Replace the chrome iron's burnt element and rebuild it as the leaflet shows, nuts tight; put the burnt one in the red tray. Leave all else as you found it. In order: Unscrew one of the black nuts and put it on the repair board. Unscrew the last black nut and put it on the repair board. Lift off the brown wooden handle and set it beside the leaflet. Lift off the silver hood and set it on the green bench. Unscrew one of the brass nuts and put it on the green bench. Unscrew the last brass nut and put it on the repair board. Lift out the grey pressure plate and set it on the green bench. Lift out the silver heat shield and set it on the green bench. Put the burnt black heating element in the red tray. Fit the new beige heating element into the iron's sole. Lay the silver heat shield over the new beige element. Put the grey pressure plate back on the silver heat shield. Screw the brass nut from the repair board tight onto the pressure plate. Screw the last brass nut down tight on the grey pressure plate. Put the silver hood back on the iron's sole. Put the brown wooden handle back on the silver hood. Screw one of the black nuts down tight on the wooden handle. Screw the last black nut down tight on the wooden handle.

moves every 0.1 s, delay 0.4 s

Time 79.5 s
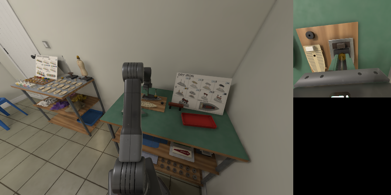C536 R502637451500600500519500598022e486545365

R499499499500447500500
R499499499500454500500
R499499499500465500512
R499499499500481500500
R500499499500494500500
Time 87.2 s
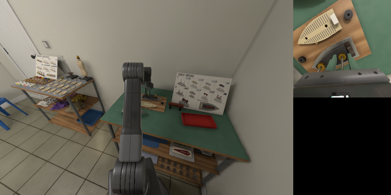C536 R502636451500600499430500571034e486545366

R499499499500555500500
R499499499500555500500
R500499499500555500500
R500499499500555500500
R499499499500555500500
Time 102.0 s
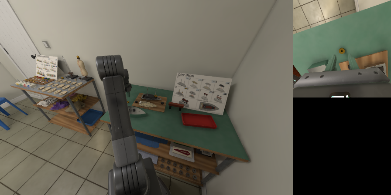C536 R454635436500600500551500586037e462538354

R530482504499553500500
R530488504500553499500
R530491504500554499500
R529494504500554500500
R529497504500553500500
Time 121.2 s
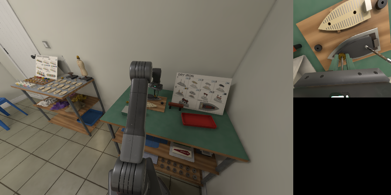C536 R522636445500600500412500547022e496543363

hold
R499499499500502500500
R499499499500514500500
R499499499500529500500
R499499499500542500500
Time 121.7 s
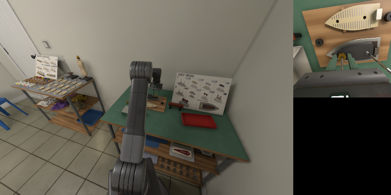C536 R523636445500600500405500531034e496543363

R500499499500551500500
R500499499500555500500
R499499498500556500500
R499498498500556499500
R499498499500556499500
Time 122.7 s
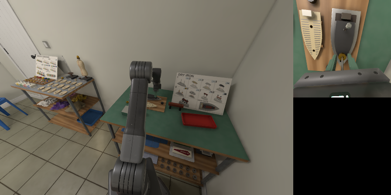C536 R522636445500600500520500598034e496543363

R500499499500556500500
R500499499500556500500
R499499499500556500500
R499499499500556500500
R499499499500554500500
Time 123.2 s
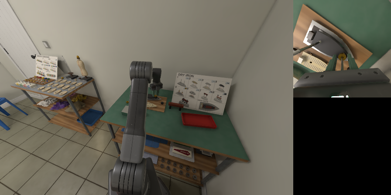C536 R522636445500600500596500529034e496543363

R500499499500547500500
R500499499500536500466
R500499499500520500500
hold
R499499499
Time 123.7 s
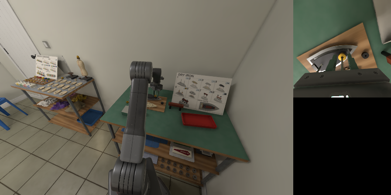C536 R522636445500600500573500431034e496543363

hold
hold
hold
hold
R499499499501486500500
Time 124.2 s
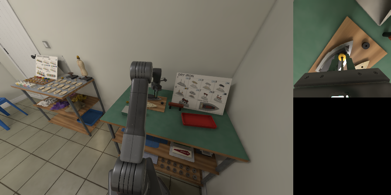C536 R523636445499600500545500411022e496544363

R499499499501470500500
R499499499500457500500
R499499499500449500500
R499499499500445500500
R499499499500444500500
R499499498500444500500
R499499498500444500500
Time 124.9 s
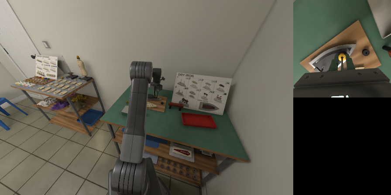C536 R522636445500600500577500436022e496543363

R500499499500444500500
R500499499500444500500
R500499499500444500500
R500499499500444500500
R500499499500444500500
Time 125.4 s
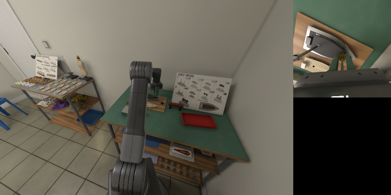C536 R522636445500600500594500535022e496543363

R500499499500444500500
R500499499500444500500
R500499499500444500500
R500499499500444500500
R500499499500445500500
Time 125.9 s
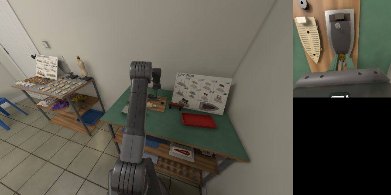C536 R522636445500600500514500599022e496543363

R500499499500453500500
R500498499500464500500
R500497499500480500500
R499496499
hold
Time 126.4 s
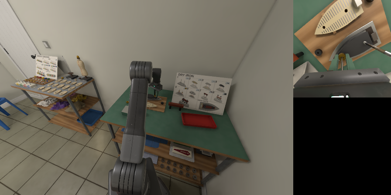C536 R522636445500600500421500561022e496543363

R499498499
hold
hold
R500492499
R500484499
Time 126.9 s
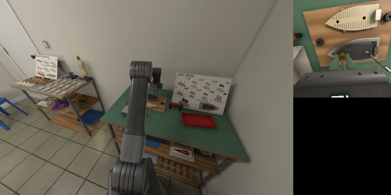C536 R522635445500600500405500531022e496543363

R499474499
R499467499
R499463499
R500463499
R500465498
R500467497500503500500
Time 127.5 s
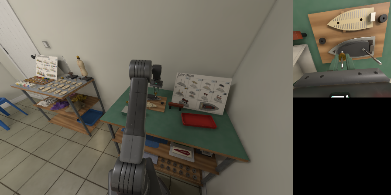C536 R522627445500600500405500531022e495541361

R501476491500515500500
R504486484500529500500
R506494477500541500500
R507499473499548500500
R507502472499551500500
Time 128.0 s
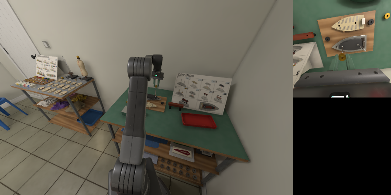C536 R523609445500600501407500536022e495537357

R507504472500552500500
R507508472500552500500
R508511472500552500500
R508517472500552499500
R507523473500551499500
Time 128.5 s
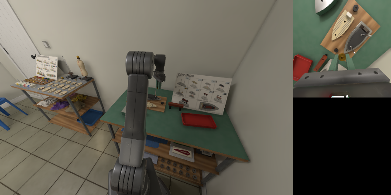C536 R526608432500600500465500594022e496530348

R506534474500548500500
R506544477500543500500
R504548484499530500500
R502546491500516500500
R501536495500507500500
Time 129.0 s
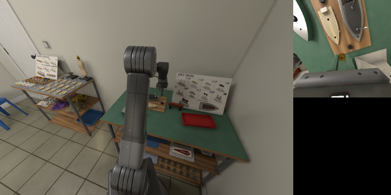C536 R531618417500600500558500581022e497524339

R500524497
R499515499
R499509499
R499504499
hold
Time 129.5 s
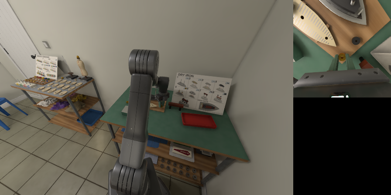C536 R533641411500600499585501553022e500527344

hold
R499500499501500500515
hold
hold
hold
hold
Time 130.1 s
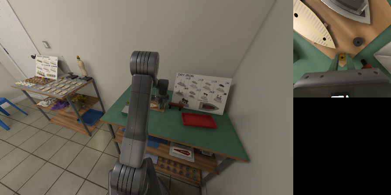C536 R533645411500600499585500553022e500529346

hold
R499491500
R498483501500504500500
R495474507500515500500
R491469514500528500500
R486473521500541500500
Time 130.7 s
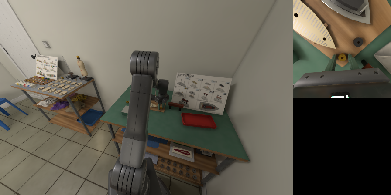C536 R533645411500600500585500553037e500529346

R482483526500549500540
R481492528500553500540
R482496528500554500540
R482498528500554500535
R482499528500553500500
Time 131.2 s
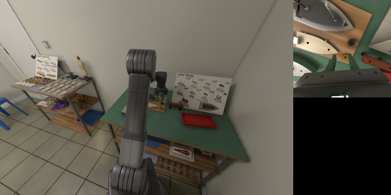C536 R528632419500600500600500506037e498527344

R482499528501553500500
R482499528501553500500
R483499526501552500500
R484499524500548500500
R488499518500535500500
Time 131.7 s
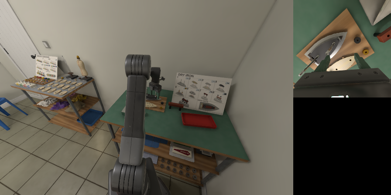C536 R518630435500600499557499418079e494534353

R492500511501522500500
R496499504501511500500
hold
hold
R500506499
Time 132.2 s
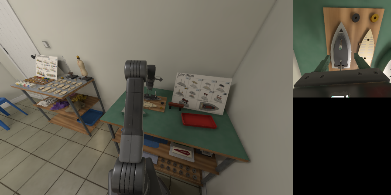C536 R510631448500600499479499402079e490542362

R500513499
R500517499
R499517499
R499515499500501500500
R499512499
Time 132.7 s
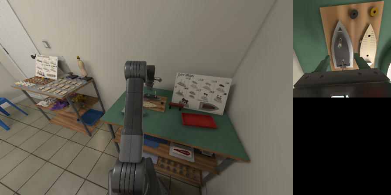C536 R510633449500600500473500404079e489543363

R500506499
hold
hold
R499499499501500500460
R499499499501500500460
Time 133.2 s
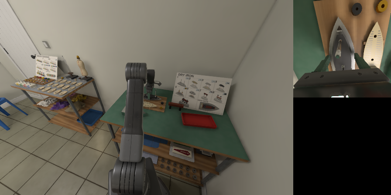C536 R510641449500600500472500404079e490546366

R500499499500500500460
hold
R499499499500500500460
R499499499500500500460
R499499499500500500490
R499499499500500500490
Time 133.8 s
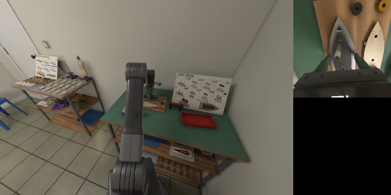C536 R510641449500600500472500404077e490546366

R499499499500500500490
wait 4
R500491499
R500483499
R500471499
R499462498
R499459499
R499460499
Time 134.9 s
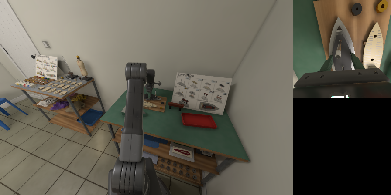C536 R510639449500600500472500404057e490545365

R500461499
R500460499
R499462499
R496465499
R485475500
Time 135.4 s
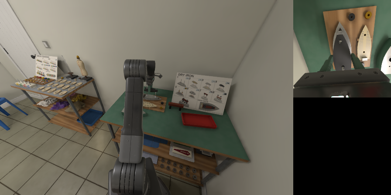C536 R510620449500600500472500404057e489541361

R472486501
R457494502
R446497503
R440499503
R439500503
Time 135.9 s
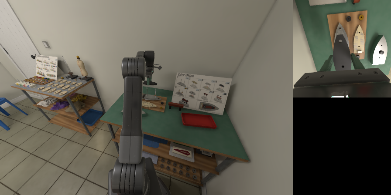C536 R505604449500600500472500404057e488538358

R440505503
R442512503
R448524502
R455536502
R467546501
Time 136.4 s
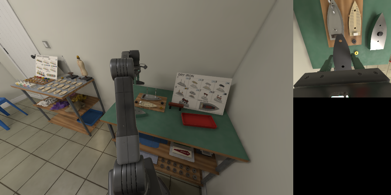C536 R475604451500600500472500404057e475539358

R479553500
R490554500
R497550499
R500538499
R501524499
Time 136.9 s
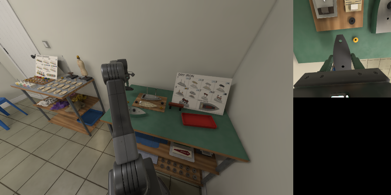C536 R449628456500600500471500404057e460549365

R501514499
R501508499
R501504499
hold
hold
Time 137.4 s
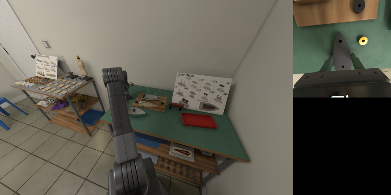C536 R447650456500600500471500404057e457556370

R500500499500500500518
hold
hold
hold
hold
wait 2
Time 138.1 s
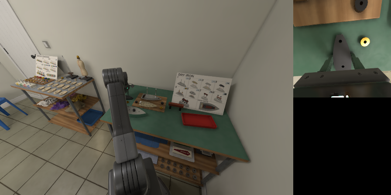C536 R447652456500600500471500404063e457557371

hold
R500492499
R501483499
R501470499
R503458499
R509449498
R517447497
R528451495
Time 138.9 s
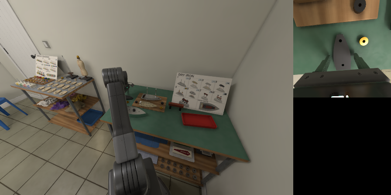C536 R447649456500600500471500404075e457556370

R538458494
R548469493
R553479493
R556489492
R558495491
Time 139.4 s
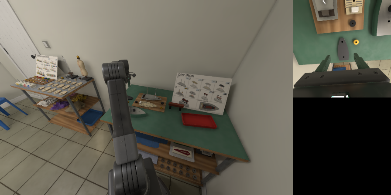C536 R455623455500600500471500404075e462547364

R558498491
R558499492500500500460
R558499492500500500460
R557500492500500499460
R555501492
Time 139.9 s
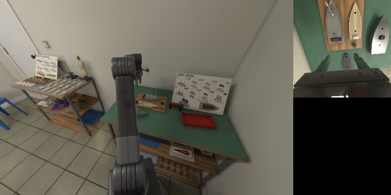C536 R486609448500600500472500404075e479537357

R551504492
R539514494500500500476
R524526496
R510537497
R503540498
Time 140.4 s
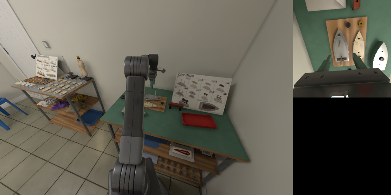C536 R517610445500600500472500404056e493536356

R500531499
R499519499
R499507498
R499501498
hold
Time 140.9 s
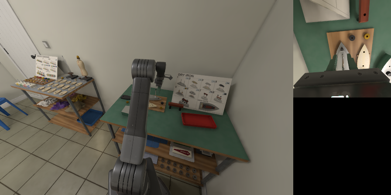C536 R530625443499600500472499404032e499540360

hold
R499506499
R499513499
R499517500
R500517499
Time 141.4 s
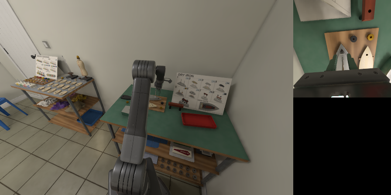C536 R530631443500600500472500404032e499541361

R500515499
R499511499
R499506499
hold
hold
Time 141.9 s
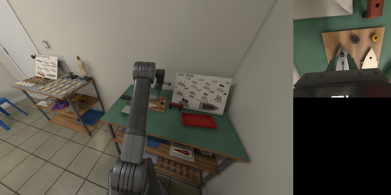C536 R530639443500600500472499404032e499544363

R499499499501500500468
hold
hold
hold
hold
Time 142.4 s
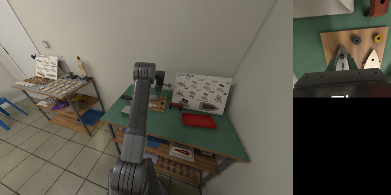C536 R530641443500600500472500404032e500545364

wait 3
R500491499
R500483499
R499472499500500500500
R499465499
R499462499
R500461499
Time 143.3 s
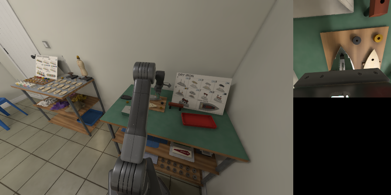C536 R530640443500600500472500404013e499544363

R500461499
R500462499
R499463498
R499466495
R501476485
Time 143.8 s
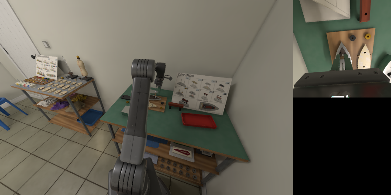C536 R530622443500600500472500404013e499539359

R504487473
R506494458
R507497446
R508498440
R508500439
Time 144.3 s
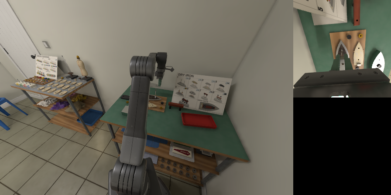C536 R530605440500600500472500404013e498535353

R508506440
R508513442
R508524447
R506535454
R504546466
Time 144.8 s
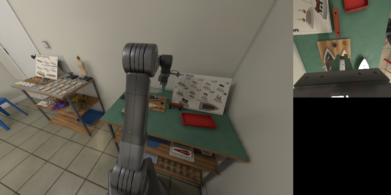C536 R535604412500600501472501404013e497520331

R503553477
R501554487
R500550494500499500500
R499539498
R499526499
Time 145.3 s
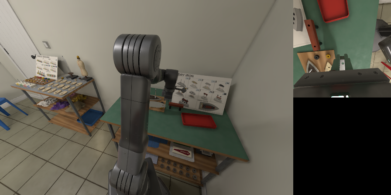C536 R539620387500600500472500404013e498515318

R499515499
R499509499
R500505499
hold
hold
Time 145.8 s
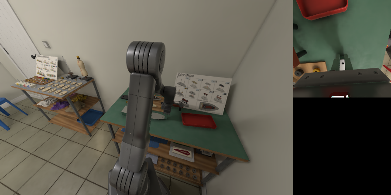C536 R539645383500600500473500404013e502520330

hold
R499500499500500499516
hold
R499499500500500500500
hold
hold
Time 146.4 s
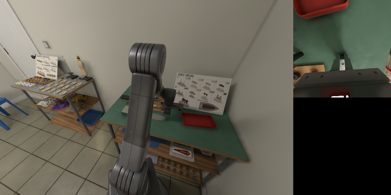C536 R539647383500600500473500404013e503521331

hold
R499492499
R499482499
R499467501
R498455504
R494447512
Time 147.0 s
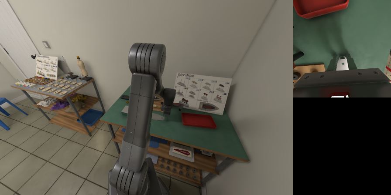C536 R539647383500600500473500404029e503521332

R489446521
R484453533
R480463543
R477477550
R475487555500500500540
